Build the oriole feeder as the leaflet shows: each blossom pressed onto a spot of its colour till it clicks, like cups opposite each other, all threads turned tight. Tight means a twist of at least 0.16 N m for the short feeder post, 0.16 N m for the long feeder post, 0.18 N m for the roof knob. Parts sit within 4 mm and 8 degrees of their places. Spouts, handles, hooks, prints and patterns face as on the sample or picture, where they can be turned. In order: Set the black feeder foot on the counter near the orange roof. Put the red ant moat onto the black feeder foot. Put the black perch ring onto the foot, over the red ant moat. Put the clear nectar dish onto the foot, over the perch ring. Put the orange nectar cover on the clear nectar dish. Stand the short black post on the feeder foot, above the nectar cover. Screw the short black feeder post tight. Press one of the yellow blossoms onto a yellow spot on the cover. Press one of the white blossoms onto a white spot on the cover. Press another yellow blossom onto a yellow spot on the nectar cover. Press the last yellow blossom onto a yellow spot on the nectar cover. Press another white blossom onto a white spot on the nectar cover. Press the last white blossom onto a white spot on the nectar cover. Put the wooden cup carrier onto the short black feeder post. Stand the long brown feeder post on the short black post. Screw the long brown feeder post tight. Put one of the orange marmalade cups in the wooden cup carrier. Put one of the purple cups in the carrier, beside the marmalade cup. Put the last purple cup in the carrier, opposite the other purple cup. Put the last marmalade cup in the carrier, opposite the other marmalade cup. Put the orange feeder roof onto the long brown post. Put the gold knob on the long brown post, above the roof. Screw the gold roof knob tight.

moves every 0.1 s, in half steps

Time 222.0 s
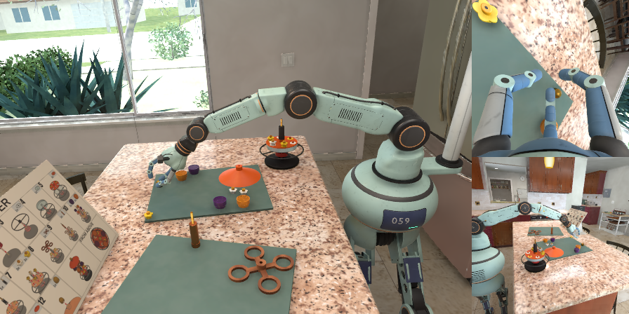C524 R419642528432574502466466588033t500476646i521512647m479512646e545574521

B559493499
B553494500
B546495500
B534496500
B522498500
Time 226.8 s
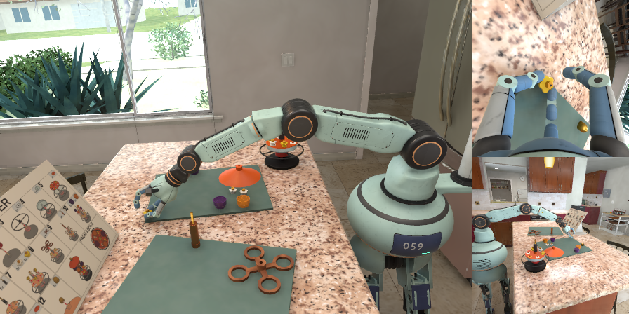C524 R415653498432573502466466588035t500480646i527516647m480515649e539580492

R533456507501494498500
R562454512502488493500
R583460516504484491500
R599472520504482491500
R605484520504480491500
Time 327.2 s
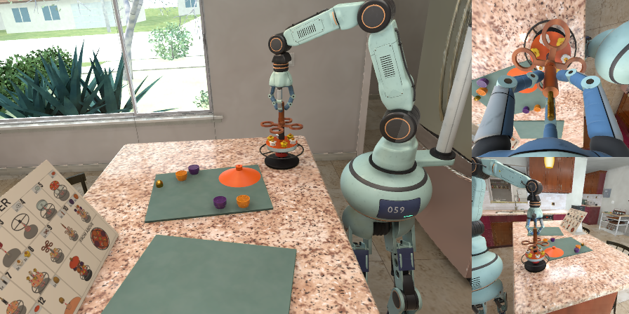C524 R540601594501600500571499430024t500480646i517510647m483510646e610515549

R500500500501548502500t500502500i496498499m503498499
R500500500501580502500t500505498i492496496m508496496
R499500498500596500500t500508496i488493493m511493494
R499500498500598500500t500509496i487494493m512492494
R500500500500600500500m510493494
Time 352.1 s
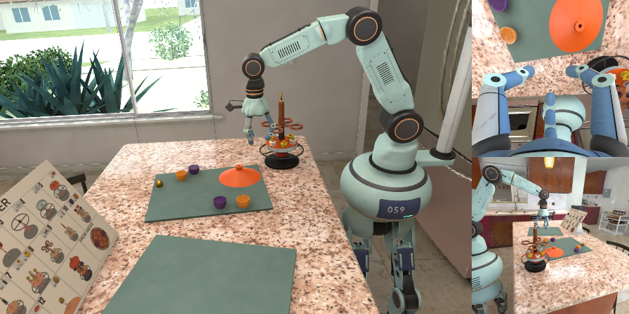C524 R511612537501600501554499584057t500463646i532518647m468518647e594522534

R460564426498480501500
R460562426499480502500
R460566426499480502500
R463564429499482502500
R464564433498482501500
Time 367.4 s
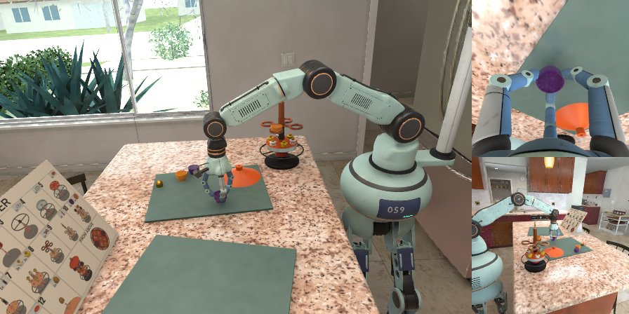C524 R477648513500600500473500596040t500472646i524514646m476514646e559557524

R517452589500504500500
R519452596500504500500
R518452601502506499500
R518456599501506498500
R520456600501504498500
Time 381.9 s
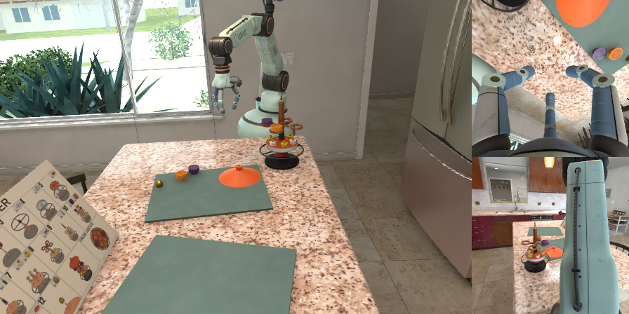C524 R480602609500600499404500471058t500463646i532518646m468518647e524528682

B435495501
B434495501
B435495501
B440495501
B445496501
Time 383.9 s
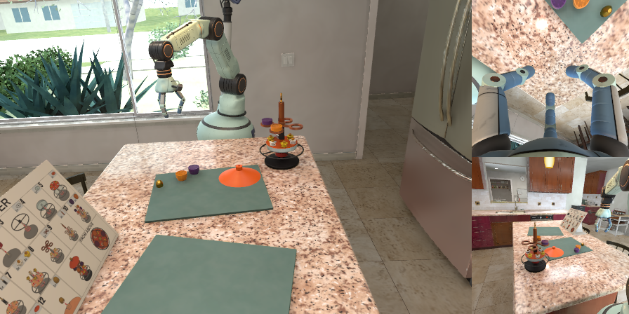C524 R425602606501600499404500471058t500463646i532518646m468518647e469528680

R515530479500496500500
R527550463500492500500
R536566450500490500500
R542578442500488500500
R541582440500488500500
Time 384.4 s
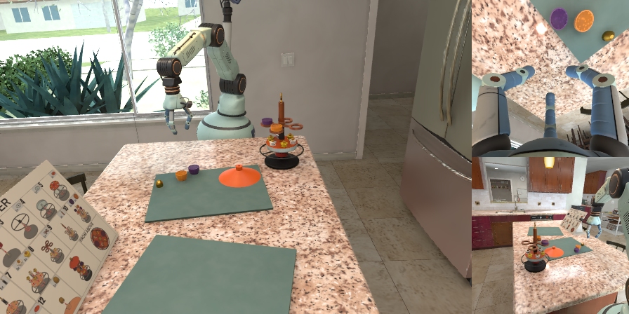C524 R433619594501600500407501463058t500463646i532518646m468518647e470534671

R541582439500488500500
R543582438498488501500
R541580440498488501500
R539574445500488500500
R530556460500492500500
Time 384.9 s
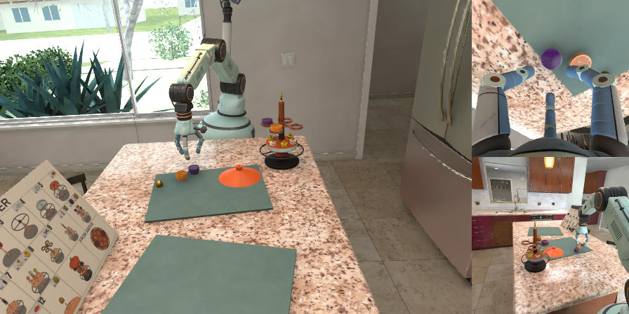C524 R444640578500600501412501453058t500463646i532518646m468518647e472549656

R520536474498496501500
R509516487
R501506498498498499500
hold
R500498500500500500500
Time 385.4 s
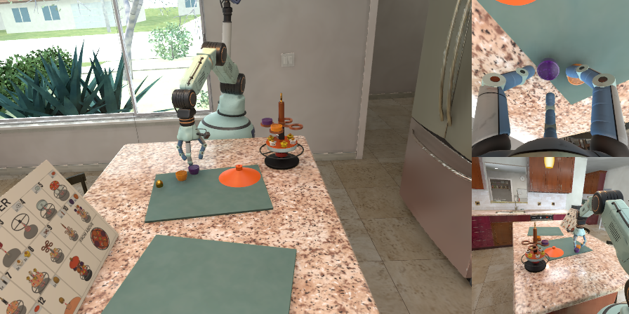C524 R446643576501600500413500451058t500463646i532518646m468518647e472553653

hold
R500500500
hold
hold
R501512504
R504524505
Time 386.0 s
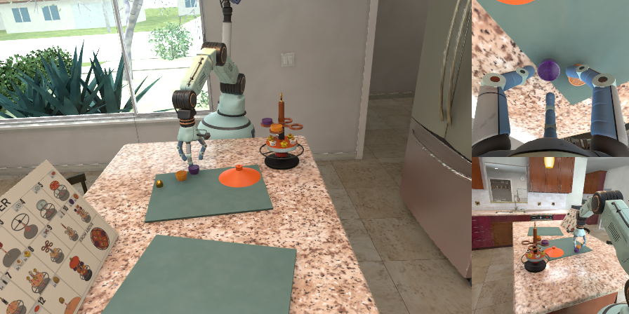C524 R446645576500600500413500451058t500463646i532518646m468518647e472553653

R504534505
R503540503
R503536503
R501524502
R500510500
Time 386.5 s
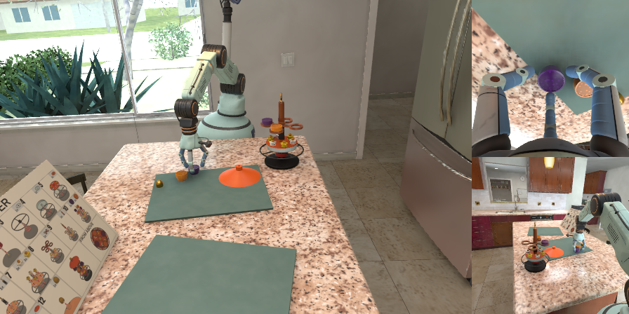C524 R447653577500600500413500451058t500463646i532518646m468518647e472555652

hold
hold
R500500500t500511501i491495501m510495500
Rt500503500i496498500m505497499
Rt500503500
Rt500503500i498498500m502499500
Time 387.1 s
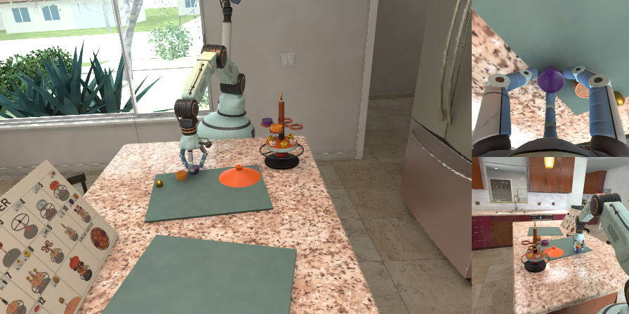C524 R447653577500600500413500451047t500468646i527516646m474515646e472555652

Rt500508499i493495498m507496498
Rt500504500i497498500m503498500
Rt500502499i497498499m503498499
Rt500507498i491495497m509495497
Rt500512495i484491493m515491493
Rt500513495i484491493m516491493
hold
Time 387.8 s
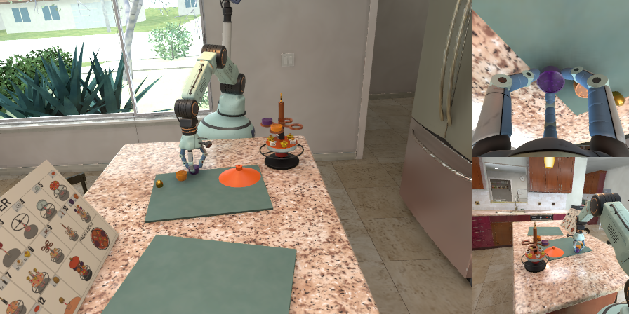C524 R447653577500600500413500451040t500473646i525514646m476514646e472555652

hold
R500498500t500511496
R500494500
R500486500
R500476500
R500454500
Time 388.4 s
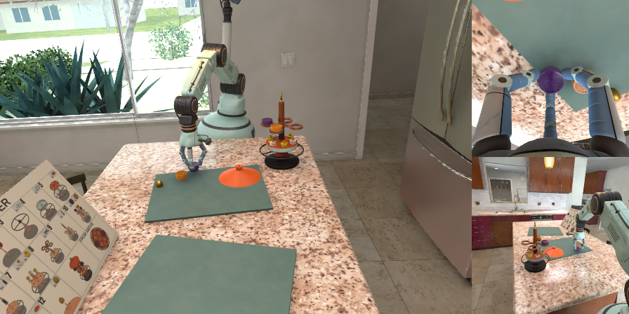C524 R447649577500600500413500451040t500473646i525514646m476514646e472554652

R500426500
R500402500
R500392500
R513392501500496500500
R534400503500488500500
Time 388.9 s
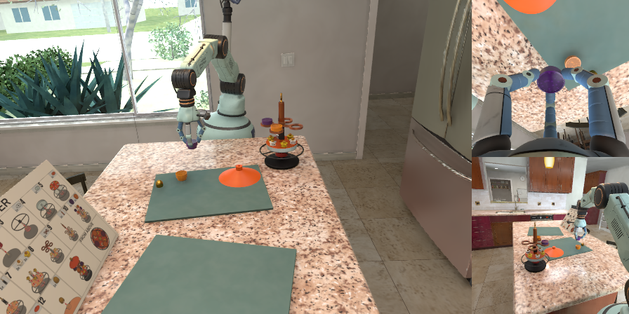C524 R449622577500600500414500449040t500473646i525514646m476514646e474546658

R555408505502482499500
R570416505502478499500
R576420505500476500500
R579422507500476500500
R577422507502476499500
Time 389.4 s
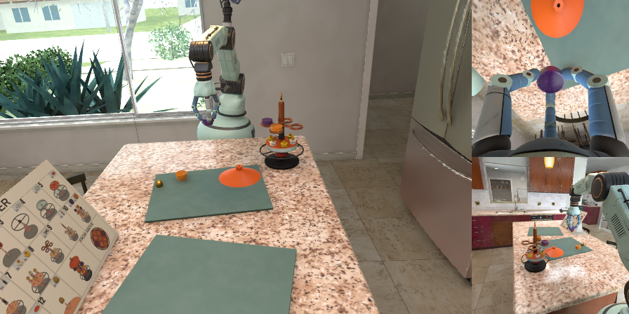C524 R468599579500600500427500432040t500473646i525514646m476514646e484538664

R577422507501474498500
R579422507499474498500
R579422507500476500500
R579422507500476500500
R578424505500474500500
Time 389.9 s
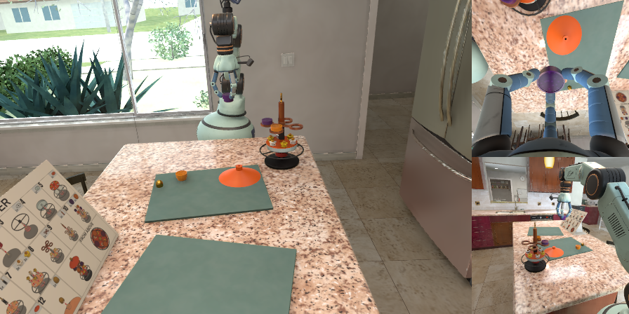C524 R490578581500600500445500416040t500473646i525514646m476514646e492536665

R585436507502472499500
R596458508502470499500
R604482508499468498500
R609500511499466498500
R609510511500464500500
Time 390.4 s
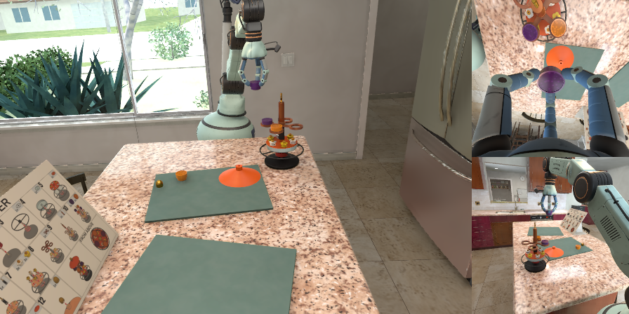C524 R517570584500600500473500404040t500473646i525514646m476514646e503539663

R609514511500464500500
R608514509499466498500
R611514510501464498500
R600520509502468499500
R583534506500474500500
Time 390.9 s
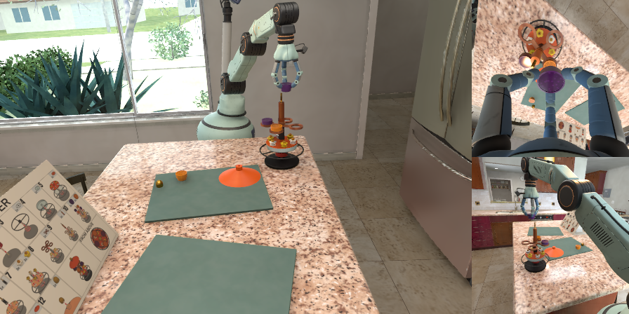C524 R546575586500600500504500400040t500473646i525514646m476514646e517546661

R555548505499482498500
R526562505499492498500
R507568502
R500572500
R499574498
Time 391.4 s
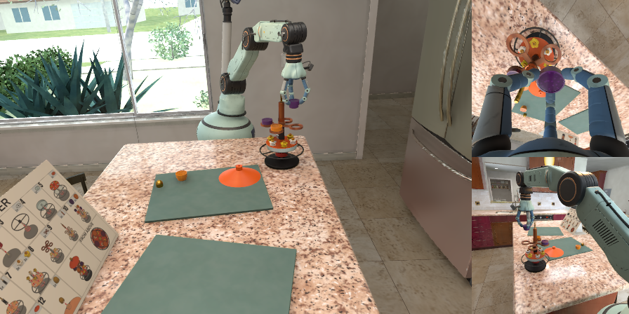C524 R551594587501600500510500401040t500473646i525514646m476514646e520541667

R500570500
R500564500
R500552500
R500534500
hold
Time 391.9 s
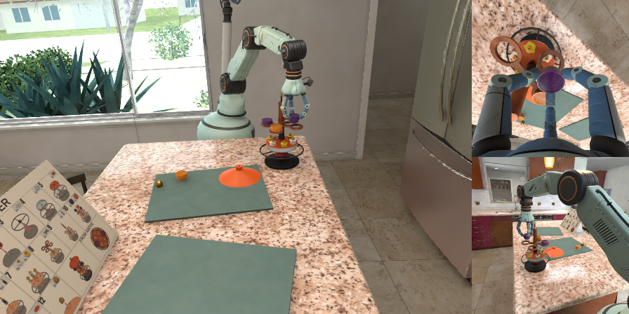C524 R551607587501600500510500401040t500473646i525514646m476514646e520541668

hold
hold
hold
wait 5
R507508504
R515516508
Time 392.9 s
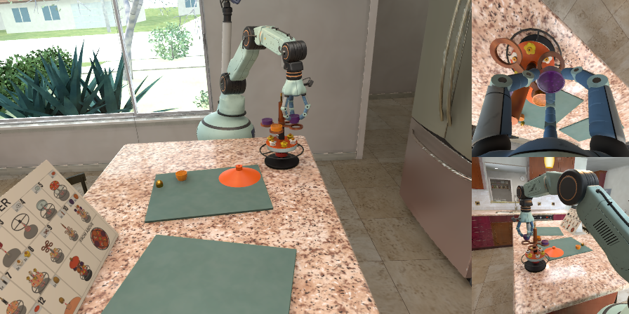C524 R552608587501600500510500401040t500473646i525514646m476514646e520540668

R513522509
R505522505
R502518501
R500512500
R500510500
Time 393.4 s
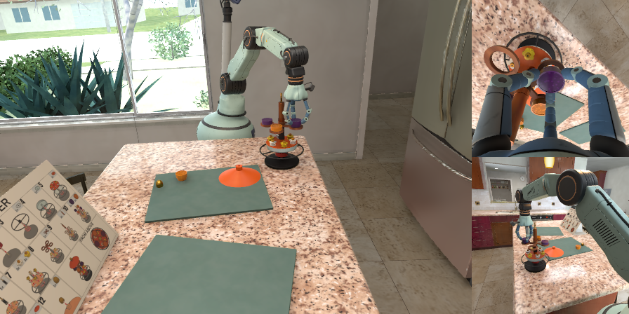C524 R554613588501600500510500401040t500473646i525514646m476514646e521541668

R500510500i484492494
hold
hold
hold
R500504500
R500510500
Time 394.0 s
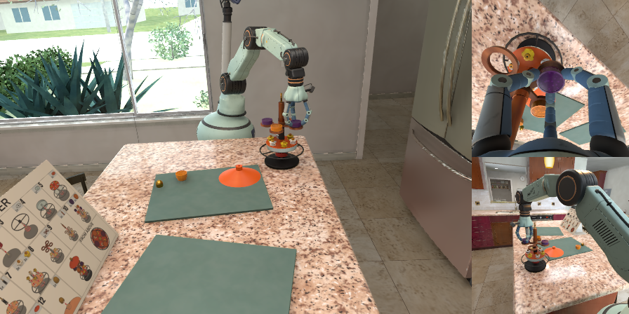C524 R554614588501600500510500401040t500473646i524514646m476514646e522541668

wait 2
Rt500509497i488494495m512493495
Rt500503499i496498499m504498499
Rt500499500i501500500m499500500
R500502500500498500500t500497500i503501500m497501500
R500500500t500495500i504502500m496502500
Rt500492500i506504500m493504500
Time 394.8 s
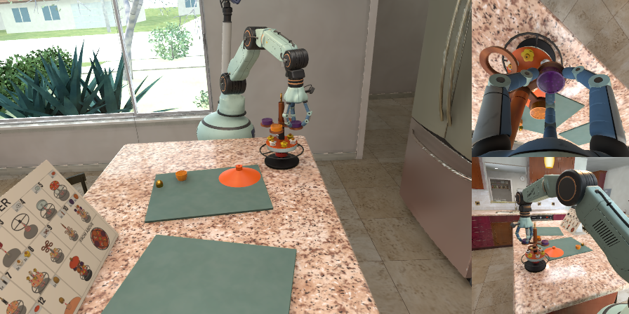C524 R554615588501600500511500401046t500469646i527516646m473515646e522541668

R500496500i505503500m495503500
R500492500
R500482500
R500470500
R500442500
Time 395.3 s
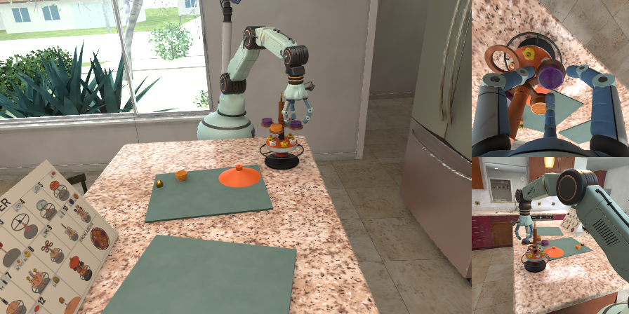C524 R554611588501600500511500401058t500463646i532519646m468518646e521540669

R500416500
R500400500
R498394501
R490400501500502500500
R475408501500506500500
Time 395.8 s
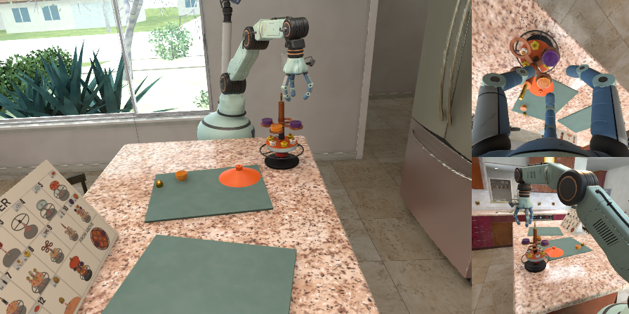C524 R553585589501600500511499401058t500463646i532519646m468518646e520541667

R451440503502508499500
R428474504502512501500
R412510506501514502500
R405534508500514500500
R401546509500514500500
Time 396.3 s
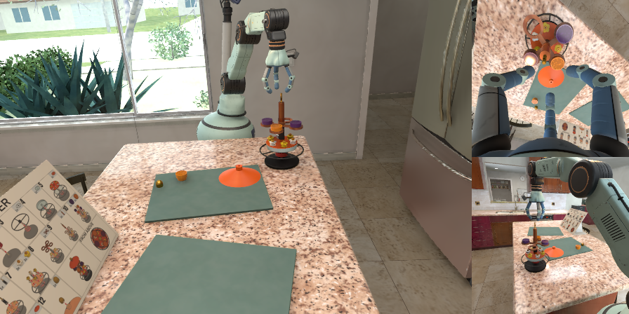C524 R533581590501600500500500400058t500463646i532519646m468518646e511533672

R400552508501516502500
R404552506501516502500
R405550508500514500500
R404550506498514501500
R403552503501516502500
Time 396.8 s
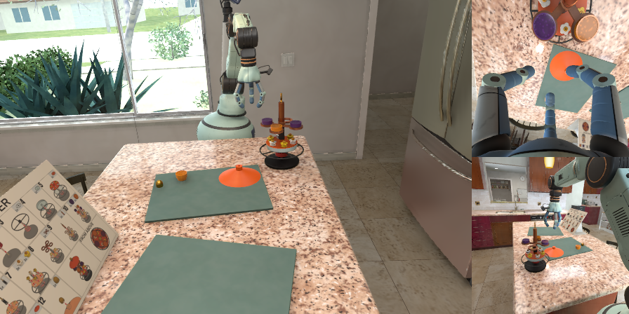C524 R507595592501600500485500401058t500463646i532519646m468518646e501527678

R407550493501516502500
R404552486501516502500
R409552478501514502500
R409554472500516500500
R413552464498516501500
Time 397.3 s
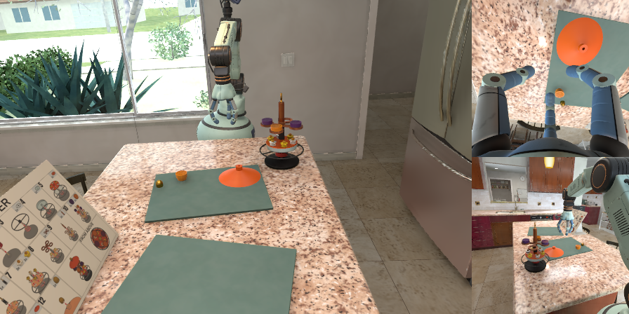C524 R481609587501600501471501404058t500463646i532519646m468518646e491531671

R414552460499514502500
R415552456499514502500
R414552454500516500500
R412552454500516500500
R413552456499514502500
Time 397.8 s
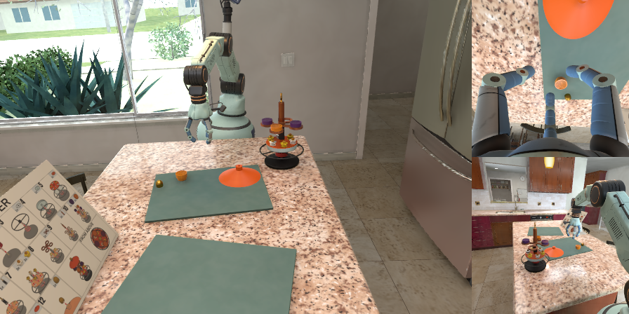C524 R457623575501600501457501410058t500463646i532519646m468518646e478546657

R418552459499514502500
R424552459498514501500
R431552463498512501500
R441554469498510501500
R463548479498506501500
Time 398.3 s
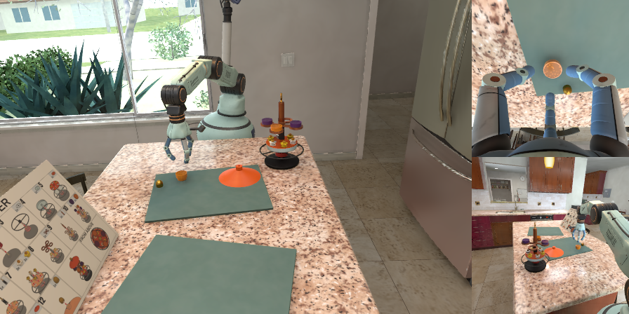C524 R437638565501600500447501415058t500463646i532519646m468518646e465569646

R483538490
R495520497
R500506500501502502500
hold
R500500500500500500500
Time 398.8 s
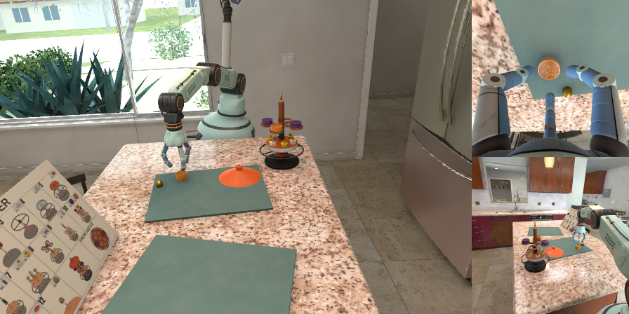C524 R435643563500600500445500416058t500463646i532519646m468518646e464573645

hold
hold
hold
R501512502
R501524504
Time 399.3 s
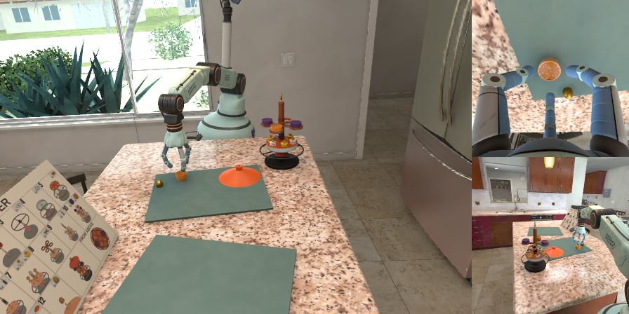C524 R435645564500600500445500416058t500463646i532519646m468518646e464573645

R501536504
R501540504499500498500
R501534504
R501524502
R500512500
